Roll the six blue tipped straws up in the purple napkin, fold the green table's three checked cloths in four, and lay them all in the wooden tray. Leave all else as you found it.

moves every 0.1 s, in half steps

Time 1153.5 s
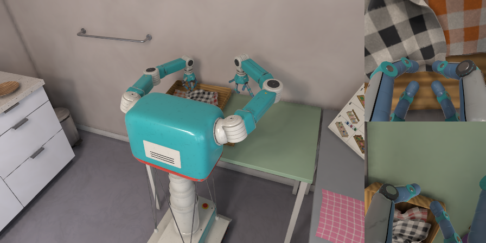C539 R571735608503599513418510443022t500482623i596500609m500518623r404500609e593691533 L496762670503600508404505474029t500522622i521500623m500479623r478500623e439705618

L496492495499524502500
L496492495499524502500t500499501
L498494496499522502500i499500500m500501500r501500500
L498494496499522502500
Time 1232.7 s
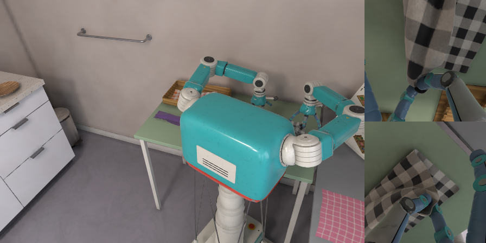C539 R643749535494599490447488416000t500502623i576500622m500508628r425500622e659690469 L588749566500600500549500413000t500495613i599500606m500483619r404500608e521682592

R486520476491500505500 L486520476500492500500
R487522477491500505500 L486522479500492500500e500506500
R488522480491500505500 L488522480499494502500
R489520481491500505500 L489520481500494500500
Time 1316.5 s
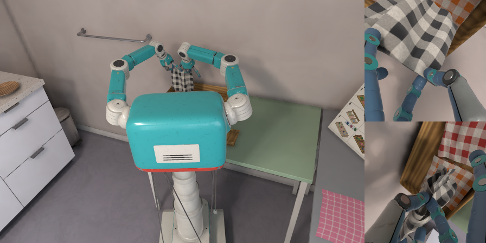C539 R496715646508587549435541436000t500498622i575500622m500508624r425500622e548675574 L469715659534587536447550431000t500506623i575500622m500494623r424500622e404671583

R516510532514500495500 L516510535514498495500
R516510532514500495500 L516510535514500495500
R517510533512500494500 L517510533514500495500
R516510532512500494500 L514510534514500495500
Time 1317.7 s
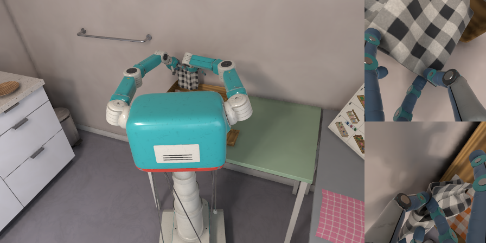C539 R505724666518568571442566452000t500498622i575500622m500508624r425500622e545683575 L478724678544568559456573449000t500506623i575500622m500493623r424500622e419685584

R506512512512500494500 L506510515514500495500
R505508509512500494500 L506510512511500496500
R505508506510500497500 L504506508509500495500
R504504505507500498500 L504502505507500498500
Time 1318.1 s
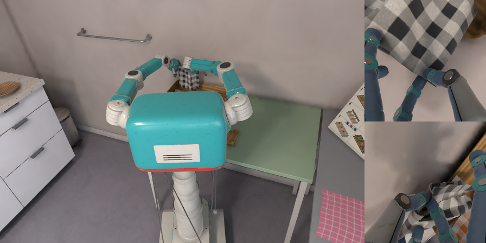C539 R506727669520562576444571457000t500498622i575500622m500508624r425500622e545684575 L479727681547561563458579455000t500506623i575500622m500493623r424500622e420689583

R503500502 L500500503
L500498500501500498500
hold
hold
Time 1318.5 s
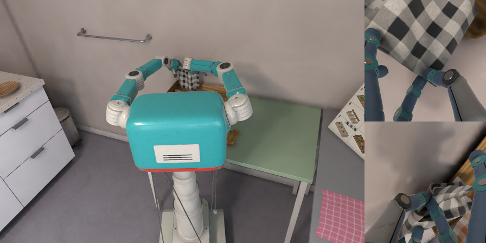C539 R506727669521561577445572458000t500498622i575500622m500508624r425500622e545685575 L479727682547561564459579455000t500506623i575500622m500493623r424500622e421690583

hold
hold
hold
R501494498
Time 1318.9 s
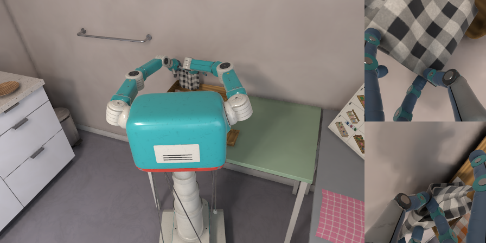C539 R507727669521561577445572458000t500498622i575500622m500508624r425500622e545685575 L479727682547561564459579455000t500506623i575500622m500493623r424500622e421690583

hold
hold
hold
hold
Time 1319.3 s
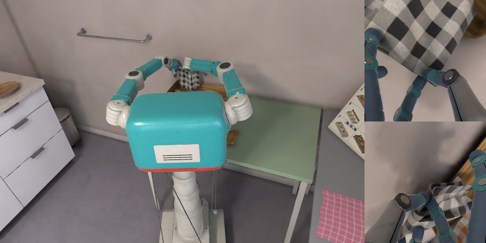C539 R507726669521561577445572458000t500498622i575500622m500508624r425500622e545685575 L479727682547561564459579455000t500506623i575500622m500493623r424500622e421690583

hold
hold
hold
hold
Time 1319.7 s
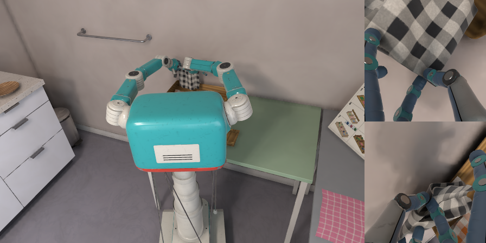C539 R507726669521561577445572458000t500498622i575500622m500508624r425500622e545685575 L479727682547561564459579455000t500506623i575500622m500493623r424500622e421690583

hold
hold
hold
hold
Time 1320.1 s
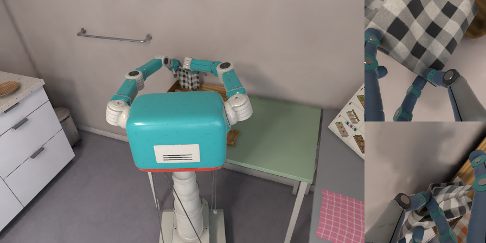C539 R507726669521561577445572458000t500498622i575500622m500508624r425500622e545685575 L479727682547561564459579455000t500506623i575500622m500493623r424500622e421690583

hold
hold
hold
hold
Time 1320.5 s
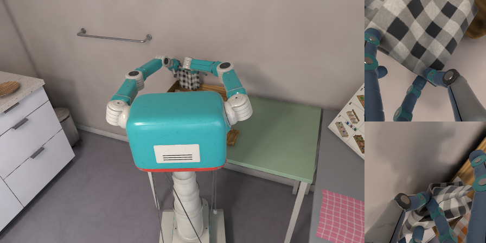C539 R507726669521561577445572458000t500498622i575500622m500508624r425500622e545685575 L479727682547561564459579455000t500506623i575500622m500493623r424500622e421690583

hold
hold
hold
hold
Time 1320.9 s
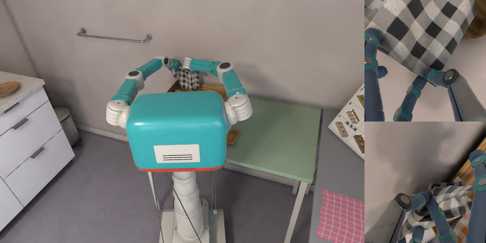C539 R507726669521561577445572458000t500498622i575500622m500508624r425500622e545685575 L479727682547561564459579455000t500506623i575500622m500493623r424500622e421690583

hold
hold
hold
hold
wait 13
